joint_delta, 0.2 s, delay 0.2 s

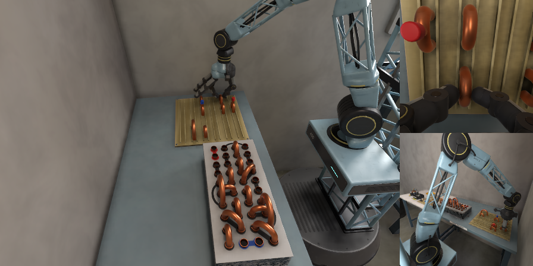R joints 23 18 -15 112 10 48 -44, 548 -329 49, 7 1 -100, 100 2 7, 14, tips 0 -21 176, 30 124 157, 0 16 178, -30 124 157. Torso joints 287. Base. Camera 684 685 694, -1 -75 -66, -100 6 -5

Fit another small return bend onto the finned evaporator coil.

R500500500500500500500486t500512495i500493506m500481492r500493506 B500500500
